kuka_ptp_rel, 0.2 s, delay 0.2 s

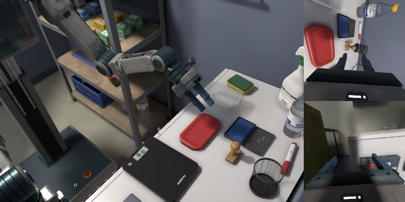R joints 48 0 68 0 -115 0, 725 -240 117, 0 0 -100, 0 100 0, 110. L joints 34 11 83 11 -62 -91, 817 331 159, 82 1 -58, 58 1 82, 46. Torso joints 806. Camera 1151 -204 796, -54 48 -69, 73 67 -11

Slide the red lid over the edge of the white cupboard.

R: PTP_REL {A1 0.01, A2 0.06, A3 -0.13, A4 0.04, A5 0.12, A6 -0.02}
L: PTP_REL {A1 0.01, A2 0.00, A3 -0.06, A4 0.01, A5 0.05, A6 -0.01}
SET_torso({t1 -18.5})
